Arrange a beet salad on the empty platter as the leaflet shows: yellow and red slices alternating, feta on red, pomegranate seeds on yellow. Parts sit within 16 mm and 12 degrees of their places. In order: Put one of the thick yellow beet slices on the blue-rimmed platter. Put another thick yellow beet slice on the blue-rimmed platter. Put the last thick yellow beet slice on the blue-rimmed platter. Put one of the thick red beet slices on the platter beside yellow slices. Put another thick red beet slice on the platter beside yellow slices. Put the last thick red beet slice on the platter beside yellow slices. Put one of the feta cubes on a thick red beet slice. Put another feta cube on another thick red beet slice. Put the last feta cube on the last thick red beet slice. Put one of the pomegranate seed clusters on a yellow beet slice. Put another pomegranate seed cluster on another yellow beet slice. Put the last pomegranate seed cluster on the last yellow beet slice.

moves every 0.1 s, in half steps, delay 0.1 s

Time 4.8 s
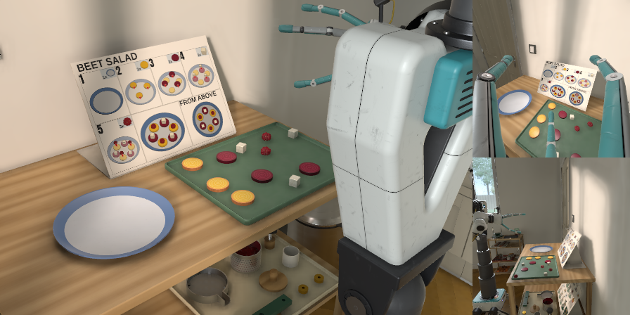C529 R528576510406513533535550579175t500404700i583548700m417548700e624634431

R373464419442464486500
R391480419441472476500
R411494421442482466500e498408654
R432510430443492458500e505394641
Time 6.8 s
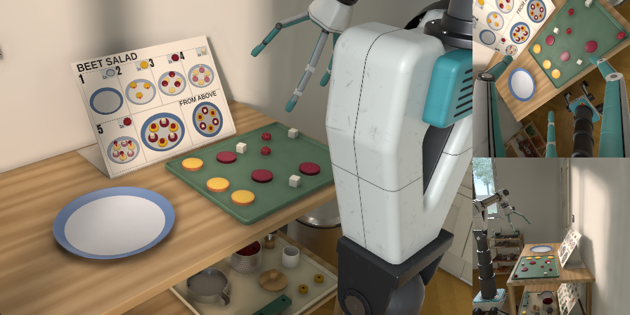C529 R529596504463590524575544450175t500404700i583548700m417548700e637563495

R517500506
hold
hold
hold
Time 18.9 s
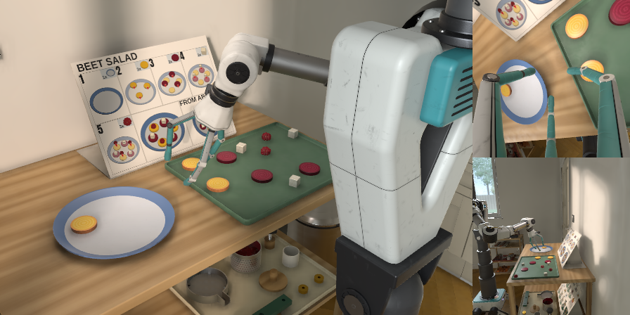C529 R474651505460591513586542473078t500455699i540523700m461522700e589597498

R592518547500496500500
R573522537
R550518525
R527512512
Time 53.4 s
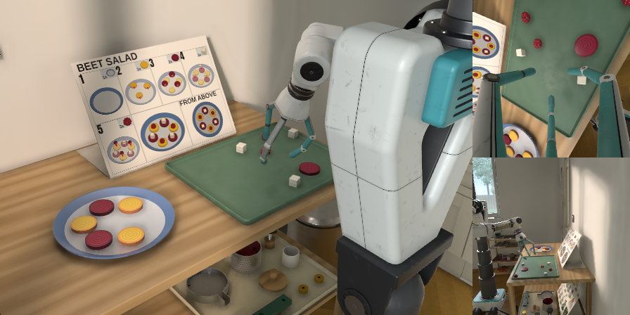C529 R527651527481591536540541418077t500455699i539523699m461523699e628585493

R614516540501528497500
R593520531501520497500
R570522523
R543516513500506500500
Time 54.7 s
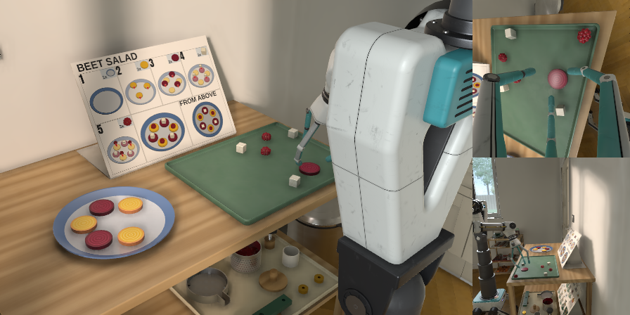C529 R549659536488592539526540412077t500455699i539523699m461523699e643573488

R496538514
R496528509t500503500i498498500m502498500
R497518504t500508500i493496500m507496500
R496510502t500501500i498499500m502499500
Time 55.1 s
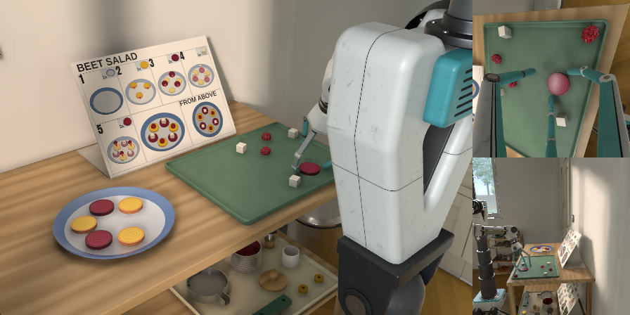C529 R549665539488592538526540412074t500457699i538522699m462522699e641577488

Rt500505499i493496499m507496499
Rt500510498i487493498m513493498
Rt500513498i485492497m515492497
Rt500510499i486493498m515493498
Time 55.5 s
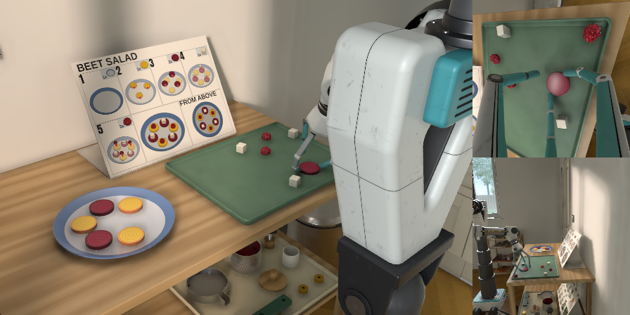C529 R548666539488592538526540412055t500468698i532516698m469516699e640578488

Ri486495498m514495498
R501494497t500493502i498504501m501504501
R501486497i498505501m501505501
R501474497i498505501m502505501
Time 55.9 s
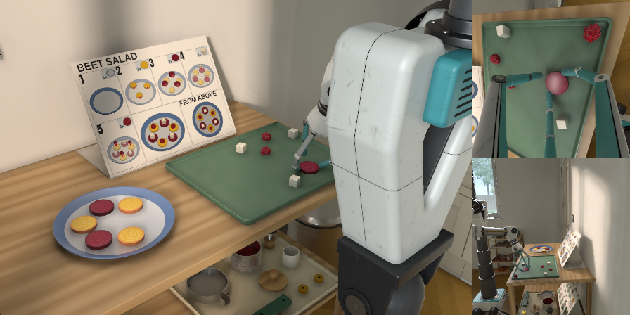C529 R548666539488591539526540412054t500469699i531515699m469515699e640578488

R498458496i497503500m503503500
R498448496i496501500
R500456496m504500500
Rm505499499
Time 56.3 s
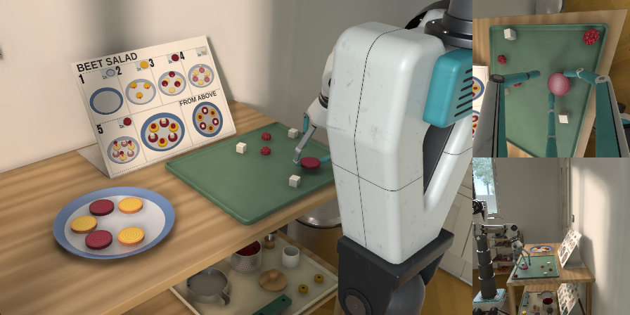C529 R549660539488591539526540412059t500466699i532519700m468519700e641576488

Ri495498499
Rm505498499
R499496498i494498499m505498499
Ri494498499m506498499
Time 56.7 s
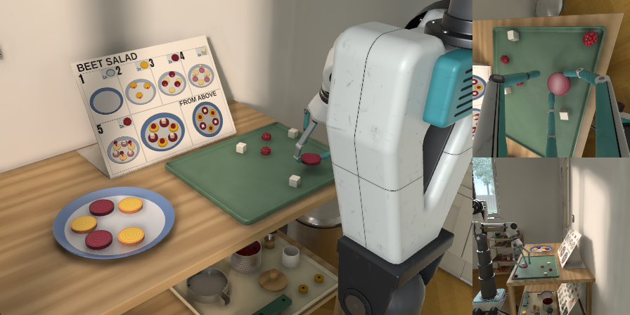C529 R549658539488591539526540412058t500466699i532519700m469519700e642575489

Ri493498499m506498499
R497494495i493497499m507497499
R485482490
R469468481i493497498
R444460465i492498498m508498498
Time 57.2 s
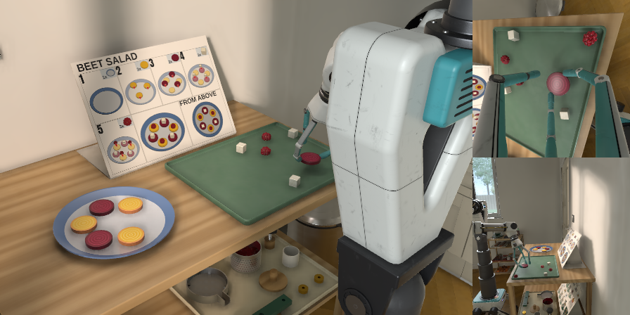C529 R548658539488591539526540412057t500466699i531517700m469517700e641575489

R420458450
R397464438500498500500
R383472430502496499500i491499499m508498499
R376480425m509498499
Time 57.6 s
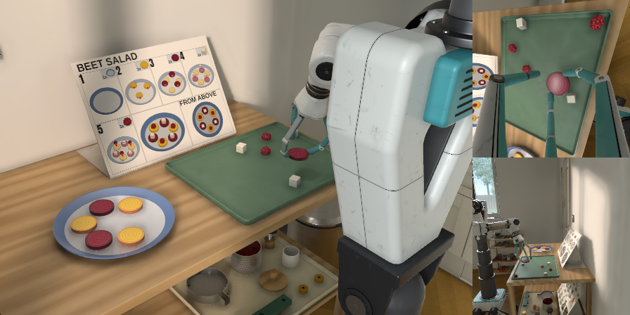C529 R537652533488591539526540412056t500466699i531516699m469517699e634581491

R375486423502496499500
R372492422502496499500m509499499
R372494422503496501500i490499498
R372496422503496501500m510499498
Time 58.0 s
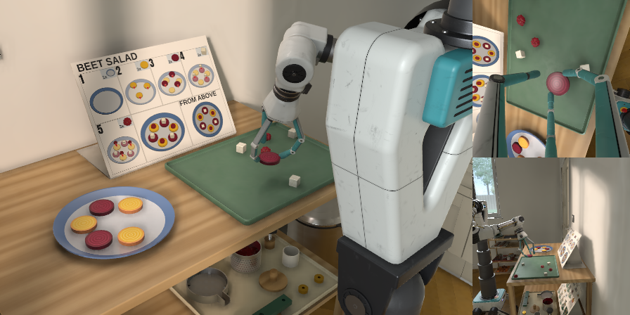C529 R518650522488591539528541413056t500466699i531517700m469517700e615593494

R372496422503496501500e372526509
R372496422501494502500e371496519
R372496422e369468527
R372496422501494502500i489499498m511499498e367452528
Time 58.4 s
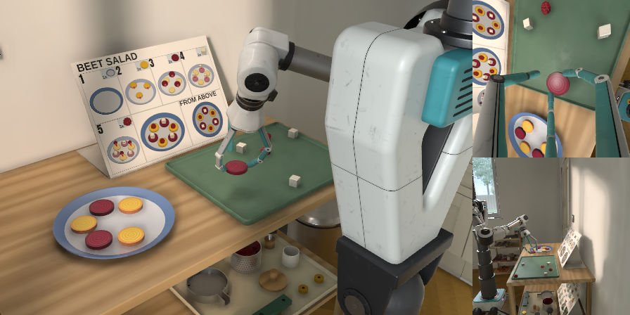C529 R497650510486591539530542414056t500466699i531517699m469517699e594599496

R374498421e364452518
R375500423503496501500e365452508
R375502423500496500500e365464492
R376510425500496500500e369466481
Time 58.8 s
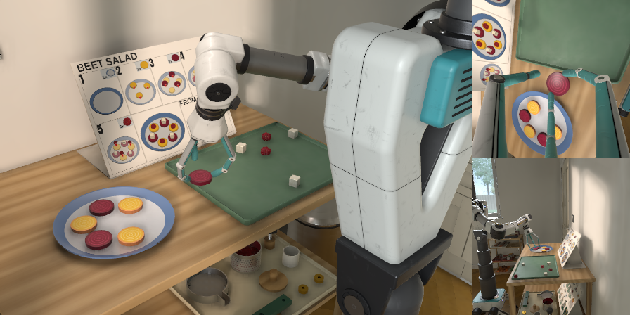C529 R477650498485591540532542415056t500466699i530517699m470517699e571592499

R382518428500496500500m511498498e378478469
R395532434i488499498m512498498
R412544444501498502500
R437556460501498502500
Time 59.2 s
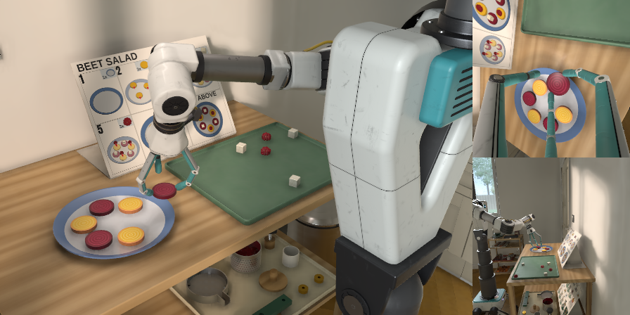C529 R458653487485591540534542416056t500466699i530517699m470517699e550588495

R460560474
R481554486
R493544492i488499498m513498498
R497530495i487499498
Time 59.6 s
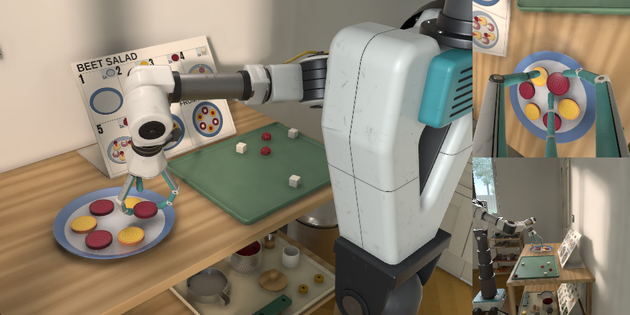C529 R450662482484590540534543416056t500466699i530517699m470517699e543592489

R498516496t500496500i490501498m510500498
Rt500491500i496504499m504504499
R501500497i498504499m503504499
Ri499504499m502504499
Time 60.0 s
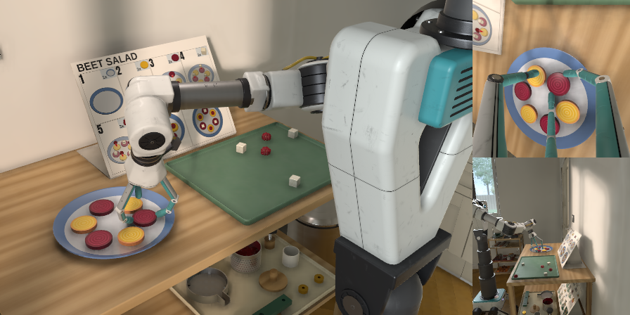C529 R449666482484590540534543416061t500461699i531519699m469518699e543594488

Ri499503499m501503499
Ri500503500m500503499
Ri501502500m499502500
Ri502502501m499502501
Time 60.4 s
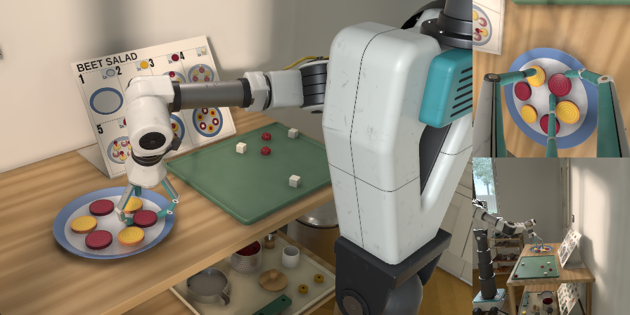C529 R449666482484590540534543416067t500457699i532521698m468521698e543594488

Ri503502501m498502501
R501496497i504502501m497502501
R501480497i504502501m496502501
R504458500t500502500i499498501m501498501
R523436508500496500500t500508500i492494500m507493500
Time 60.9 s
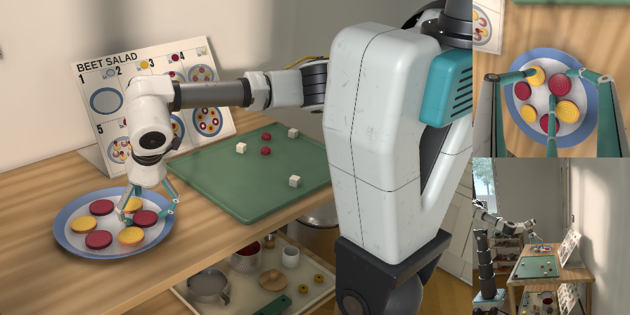C529 R450665482484590540534543416071t500457699i535523699m465523699e543593488

R548424517500494500500t500512500i490492500m510492500
R582432528500488500500t500511501i491494500m509494500
R607446537500484500500t500504500i496497500m504497500
R624464543502478499500t500501500
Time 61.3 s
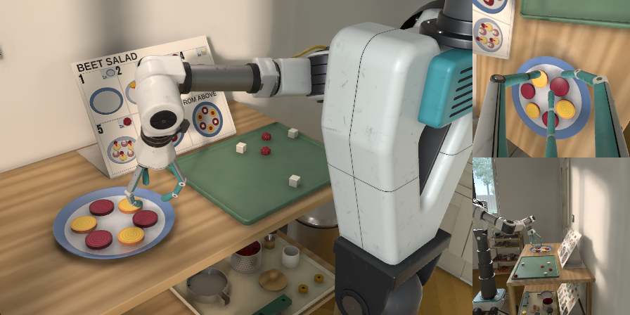C529 R455655484482590539537543417047t500469699i526515700m474515700e549589494

R632476548502474499500t500506498i493496498m507496498
R635486546500472500500t500502500i499499500m501500500
R636492548499470498500t500502500i497498500m503499500
R635494546499468498500t500499501i503502501m497502501
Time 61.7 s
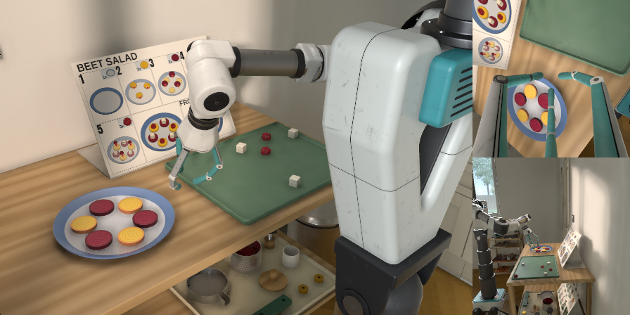C529 R475651492477590537547544423036t500474699i520512699m480512699e572585503

R636496548499466498500i502501500
R636496548500466500500
R636496548500466500500e686432482
R635498546500468500500e680424469
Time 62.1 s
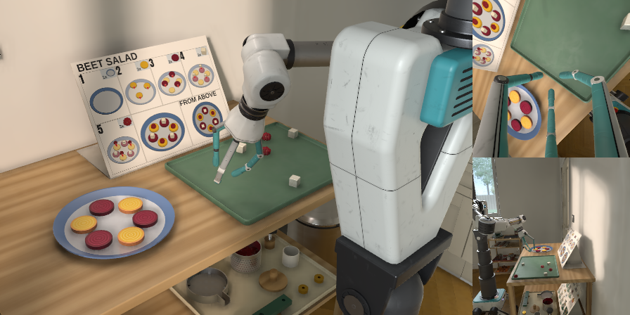C529 R496650500471590532560543433040t500473699i523513699m477514699e601578505

R635500546500468500500
R634504547500470500500
R634506547500472500500
R623510544500478500500
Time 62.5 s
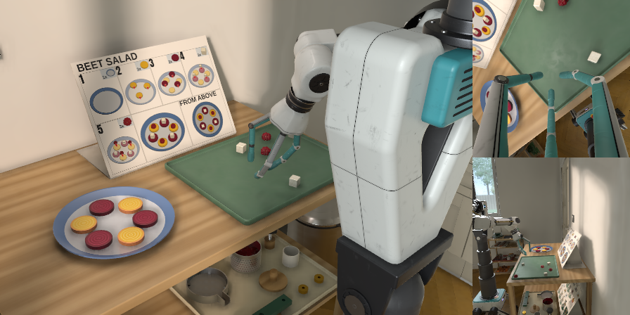C529 R517651507466590527571543444041t500473699i523513699m477514700e628567499

R611514539500482500500
R588518531500488500500
R568520524
R542514514500496500500
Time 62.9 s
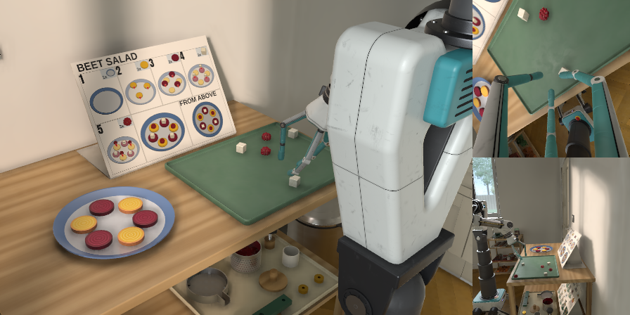C529 R536653514463590522577543453041t500473699i523513699m477514700e645558490

hold
hold
hold
hold
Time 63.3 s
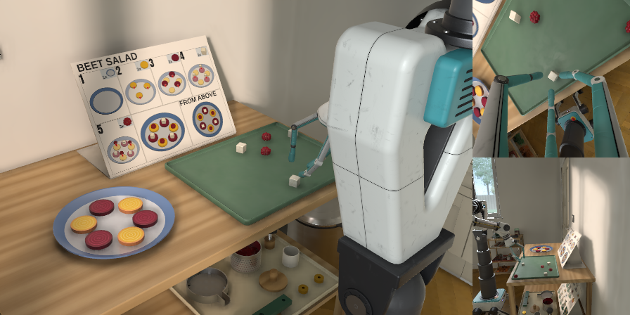C529 R541655516463590522578543454041t500473699i523513699m477514700e649555488

R493516499500502500500
R486534503
R481546506500504500500
R480546509
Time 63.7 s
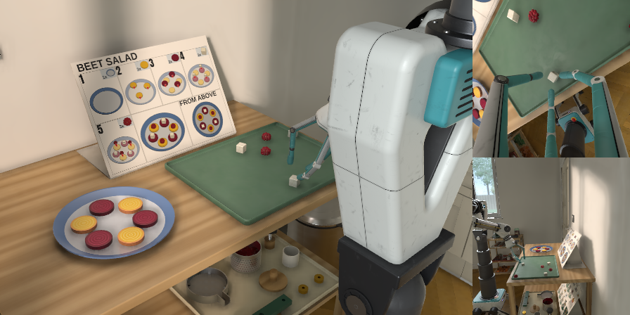C529 R540658516463590522577543453041t500473699i523513699m477514700e648556488

R483538507
R487528505t500503500i498499500m502498500
R491518500t500508500i493496500m507496500
Rt500512500i490494500m510494500
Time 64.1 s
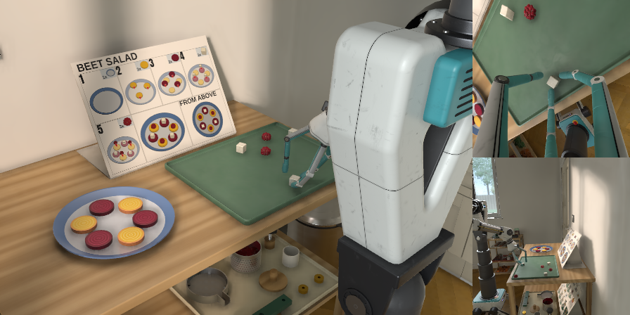C529 R537665518463590522577543452037t500475699i522513699m478512700e644561491

Rt500503499i497498499m504498499
R498500496t500506498i492495497m509495497
Rt500509497i487493495m513493495
R499498498m513493496
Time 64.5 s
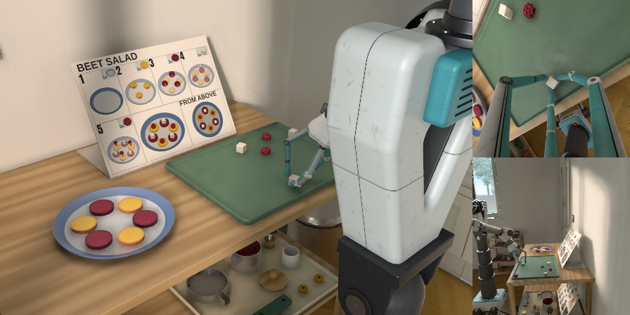C529 R537666518463590522577543452020t500485698i516507698m485507699e643562491

Ri487495496
R499494498m513495496
R498486496
R498474496
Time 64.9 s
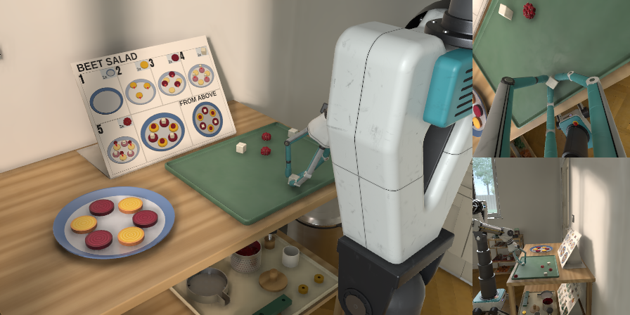C529 R537666518463590522577543452017t500487698i515507698m486506699e643562491

R500458496
R500448496
R501456497
Rm513496496
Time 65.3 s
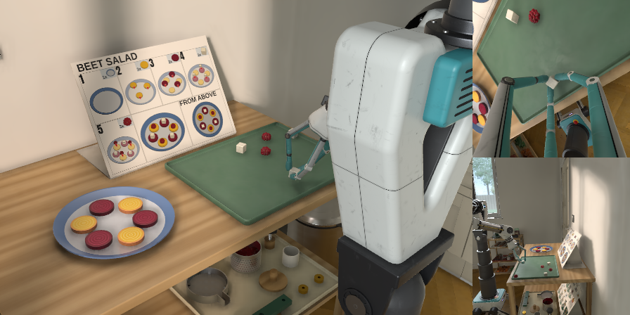C529 R537660518463590523577543452017t500487698i515507698m486506699e644560491

hold
hold
hold
R484482488i487496496
R465468478
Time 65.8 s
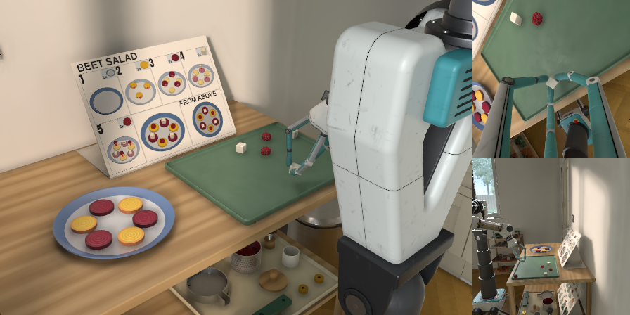C529 R537658518463590522577543452017t500487698i515507698m486507699e645559490

R436460462500504500500
R409460447e436530538
R387466437502508499500e409542550
R374474430501508497500e387550556
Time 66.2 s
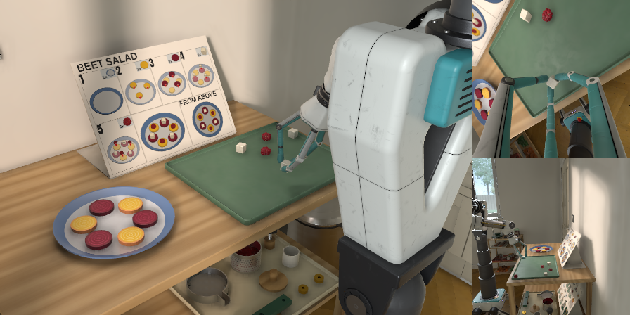C529 R529653514463590523576543451017t500487698i515507698m486507699e640561493

R367482425501510497500e365558554
R364488424499512498500t500504498e354560546
R363492422500514500500e347560537
R363494422500514500500e341556526
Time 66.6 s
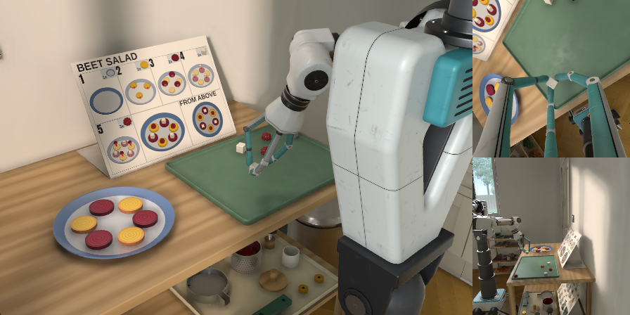C529 R509650503466591524574542448017t500487697i515507698m486507699e619570502

R363496422502514499500t500504499
R365496421502514499500
R364498420502514499500
R364496420500514500500m514496495
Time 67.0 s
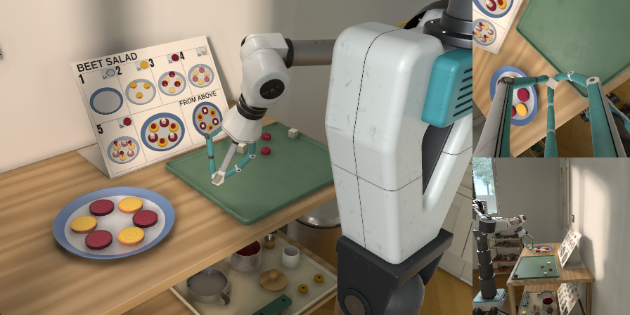C529 R487650492468591527570542442017t500487697i515507698m486507699e592579506

R363496422500514500500i487496496
R363496422500514500500e341520460
R363498422500512500500
R365500421500512500500
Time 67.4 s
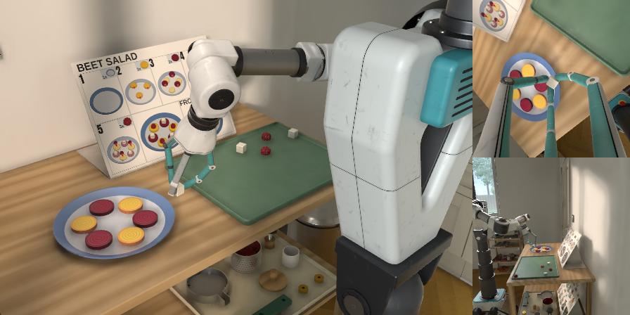C529 R466650480471591529565541437017t500487697i515507698m486507698e565585501

R368506422500510500500
R372512425500510500500
R381522429m514497496
R395534439501506502500
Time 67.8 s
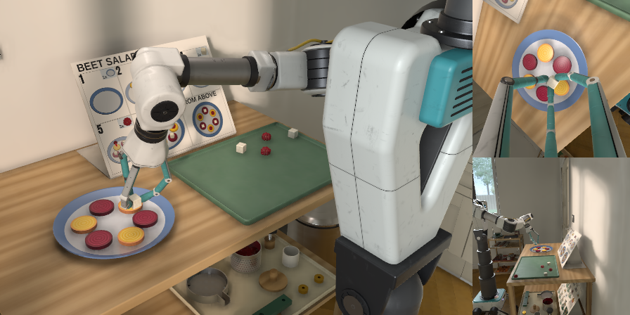C529 R445651469473592530562540432017t500487697i515507698m486507698e541587491

R422546454
R448554467i486496496
R471552481m514496495
R488544491
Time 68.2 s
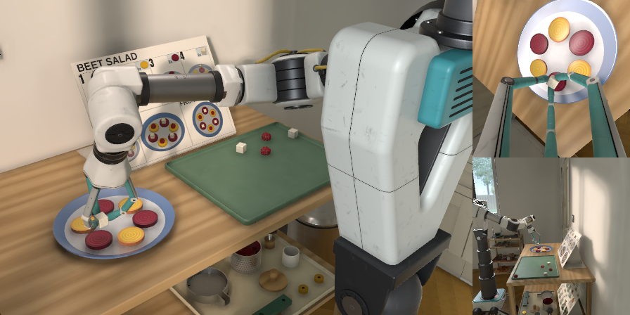C529 R430658461474592531560540431017t500488697i515507698m486507699e528589481

R495530496t500503499
R498516496i489497497m510497497
R501508497t500501500i496499499m503499499
R501504497t500499500i501500500m499500500
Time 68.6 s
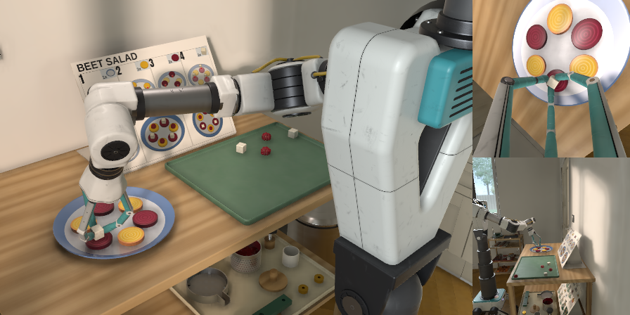C529 R429664460474591531560541431017t500487697i515507698m486507698e528592478

Rt500499500i501501500m499501500
R501502497t500498500i501501500m499501500
Rt500498500i502502500m499502500
Rt500494500i505504500m495504500
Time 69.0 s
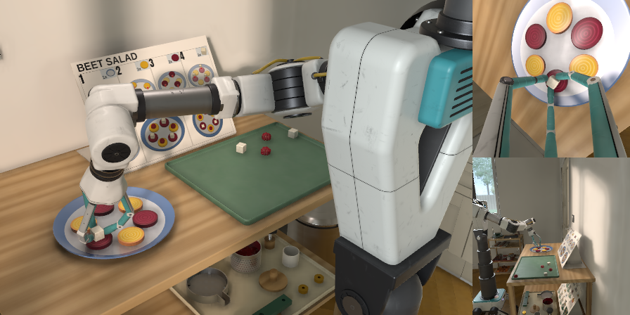C529 R429664460473591531560541431021t500485698i517508699m484508699e528592478

Rt500493501
Rt500493501
R499494498m499501501
R499476498t500497501i500501501m499501501
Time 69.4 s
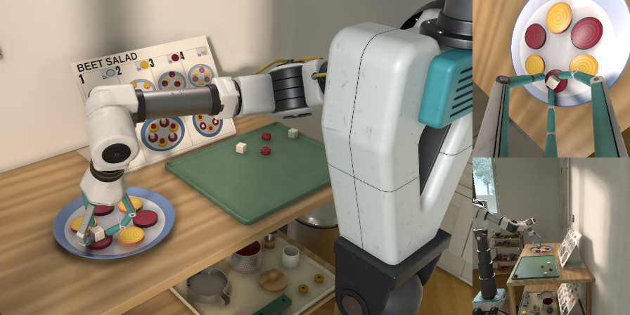C529 R429664460473591531560541431034t500478698i522511699m479511699e528592478

R504454503t500497501i501502501m498502501
R520438523
R541432546500498500500
R564442574500494500500
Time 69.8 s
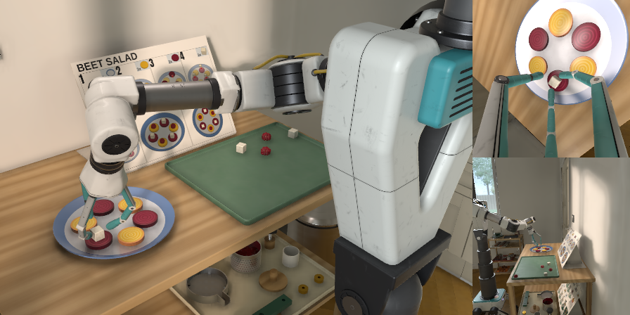C529 R430659461473591531560541431039t500474699i523513700m477513700e528590480

R579456593500492500500
R589470606503488501500
R592480609503488501500
R596490612503486501500
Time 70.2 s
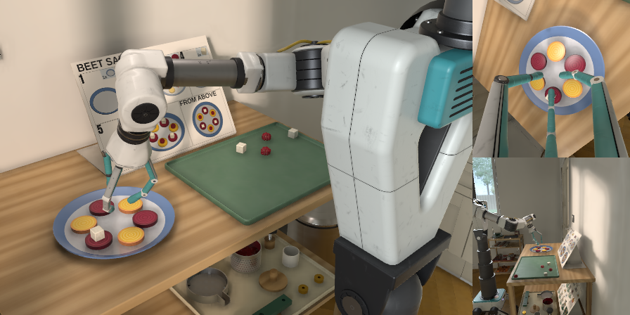C529 R440652474472591530562541433040t500473699i523513700m477513700e542586492

R596494612501486502500
R594496613501484502500
R594496613502484504500
R594498613504482503500
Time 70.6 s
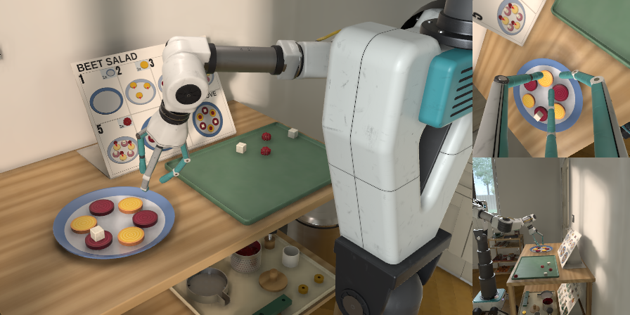C529 R455651492468590529567543439040t500473699i523513700m477513700e562583501

R596498612504482503500
R596498612502482504500
R594496613502482504500
R594496613502484504500
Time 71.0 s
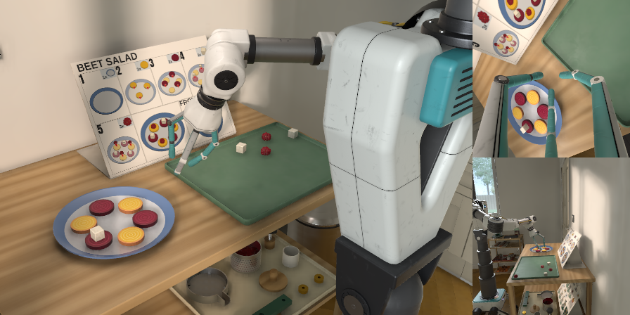C529 R470651510464590527572545446040t500473699i523513700m477513700e584580506

R595496614504484503500
R595498614504484503500e602468494
R594500613502484504500
R594502613501486502500
